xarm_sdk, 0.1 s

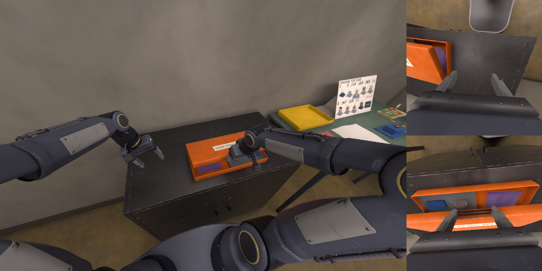R 376 -284 131, 35 0 -94, -1 100 0, 80. L 431 92 173, 0 -26 -96, -2 96 -26, 80. Base. Camera 50 -24 651, 68 -20 -70, -28 -96 0
right.set_servo_cartesian([376.2, -283.7, 130.8, 180.0, 20.5, -179.6])
right.set_gripper_position(617)
left.set_servo_cartesian([431.4, 91.9, 172.6, -164.8, -0.4, -179.0])
left.set_gripper_position(618)
base.move(0.0, 0.0, 0.0)

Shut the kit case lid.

right.set_servo_cartesian([362.6, -283.7, 94.2, 179.8, 19.8, -179.7])
right.set_gripper_position(584)
left.set_servo_cartesian([431.9, 91.7, 172.4, -164.8, -0.3, -179.0])
base.move(0.0, 0.3, 0.0)
